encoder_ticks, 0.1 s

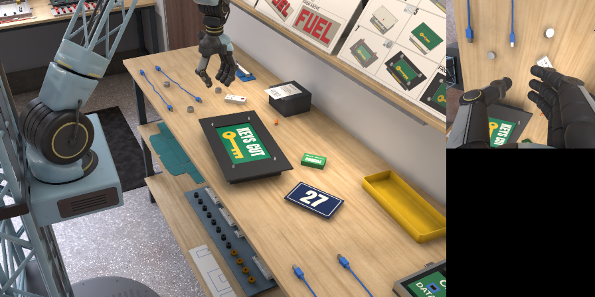R joints -23 34 17 99 -12 48 34, 613 393 120, 0 1 -100, 98 20 0, 34, tips 0 -30 176, 30 27 178, 0 28 178, -30 27 178. Torso joints 488. Camera 98 -1019 869, 29 77 -57, 93 -37 -2
1791,2432,2242,3180,1911,2596,2431,34,0,-30,176,30,27,178,0,28,178,-30,27,178,488

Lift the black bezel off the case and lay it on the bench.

1831,2391,2229,3249,1922,2566,2422,34,0,-29,176,30,28,178,0,28,178,-30,28,178,488
